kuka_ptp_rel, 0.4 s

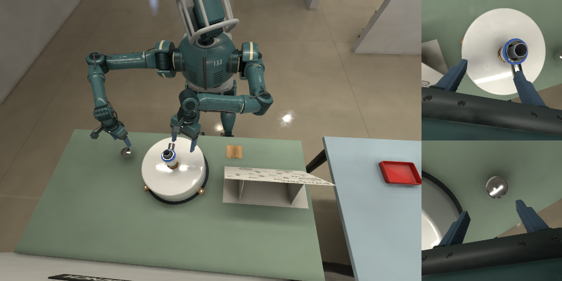R joints 122 73 -124 102 -86 81 52, 444 -415 889, 10 -3 -99, -42 -91 -1, 82. L joints 98 7 -72 80 -102 93 44, 517 -62 1033, 34 -19 -92, -47 -88 1, 83. Torso joints 299. Base. Camera 881 102 1736, -48 -6 -87, -7 100 -3

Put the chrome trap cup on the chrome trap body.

R: PTP_REL {A1 -7.09, A2 -2.72, A3 1.62, A4 -10.00, A5 3.82, A6 -0.72, A7 -4.86}
L: PTP_REL {A1 0.58, A2 13.48, A3 2.82, A4 14.64, A5 2.73, A6 5.79, A7 10.18}
